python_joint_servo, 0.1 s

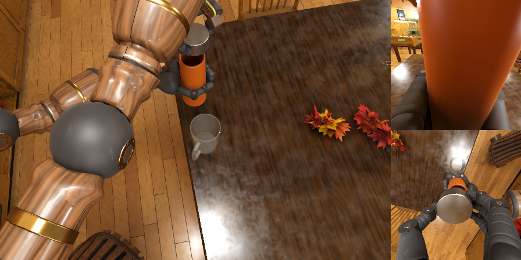R joints 79 -14 28 -3 -107 -144, 743 -68 1220, 0 0 -100, -92 38 0, 59, tips 0 -41 145, 23 28 146, 0 36 146, -23 28 146. L joints 43 -12 28 95 -49 -23, 768 -97 1046, 53 -85 -2, -85 -53 0, 5, tips 0 18 141, 23 -5 142, 0 -5 142, -23 -5 141. Torso joints 906. Camera 390 -329 1701, 32 25 -91, 57 -82 -2
right.servo_j([1.378, -0.252, 0.486, -0.050, -1.874, -2.519])
right.gripper.move(0.059)
right.move_thumb(0.000, -0.041, 0.145)
right.move_index(0.023, 0.028, 0.146)
right.move_middle(0.000, 0.036, 0.146)
right.move_ring(-0.023, 0.028, 0.146)
left.servo_j([0.755, -0.205, 0.495, 1.663, -0.856, -0.394])
left.gripper.move(0.005)
left.move_thumb(0.000, 0.018, 0.141)
left.move_index(0.023, -0.005, 0.142)
left.move_middle(0.000, -0.005, 0.142)
left.move_ring(-0.023, -0.005, 0.141)
torso.move(0.906)

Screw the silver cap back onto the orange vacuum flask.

right.servo_j([1.323, -0.267, 0.539, -0.064, -1.863, -2.590])
right.gripper.move(0.044)
right.move_thumb(0.000, -0.007, 0.136)
right.move_index(0.023, 0.009, 0.142)
right.move_middle(0.000, 0.016, 0.142)
right.move_ring(-0.023, 0.010, 0.141)
left.servo_j([0.751, -0.205, 0.508, 1.646, -0.852, -0.376])
left.gripper.move(0.000)
left.move_thumb(0.000, 0.003, 0.136)
left.move_index(0.023, 0.001, 0.140)
left.move_middle(0.000, 0.002, 0.140)
left.move_ring(-0.023, 0.003, 0.138)
